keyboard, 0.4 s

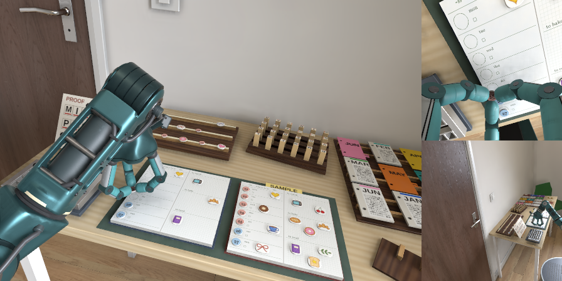R -121 384 430, 0 100 0, 42 0 -91, 10, tips 0 -13 136, 12 7 136, -12 7 136. Base. Camera 410, 4 51 86, 100 -8 0

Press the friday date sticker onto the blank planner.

> f9 s3 q15 x10
